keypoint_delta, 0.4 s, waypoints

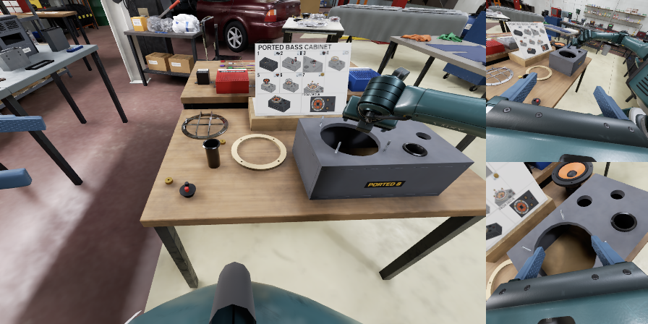R 349 300 494, 42 65 63, 83 1 -55, 90. L -287 162 205, 86 22 47, 47 5 -88, 110. Base. Head -2 43. Camera 535, 0 68 74, 100 0 0

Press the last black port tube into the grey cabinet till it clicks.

R379505508421495491453497567 L500501500 B500500500
